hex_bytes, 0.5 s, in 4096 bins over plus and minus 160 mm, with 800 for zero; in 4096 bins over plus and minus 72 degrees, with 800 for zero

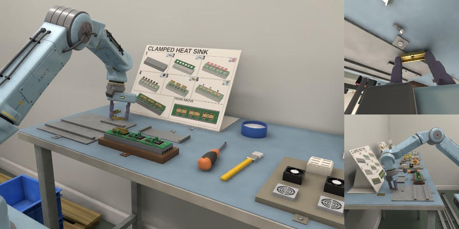R -215 316 1059, -12 98 -18, 97 15 19, 45. Base. Camera 335, 0 28 96, 100 -2 0

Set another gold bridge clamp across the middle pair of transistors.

76C7E36307F481181E732800800800
